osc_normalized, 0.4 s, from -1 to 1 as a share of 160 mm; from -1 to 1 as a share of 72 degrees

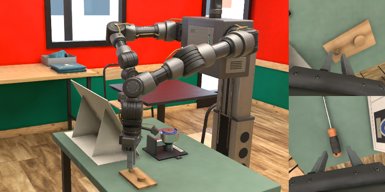R 446 -133 68, 0 0 -100, 100 -6 0, 56. L 657 356 45, 0 0 -100, 63 78 0, 25. Base. Camera 1201 1531 642, -44 -86 -25, -90 44 2

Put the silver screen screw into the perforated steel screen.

[0.000, 0.000, 0.000, 0.000, 0.000, 0.000, -0.01, 0.000, -0.004, -0.023, 0.000, 0.000, 0.000, 0.55, 0.000, 0.000, 0.000]
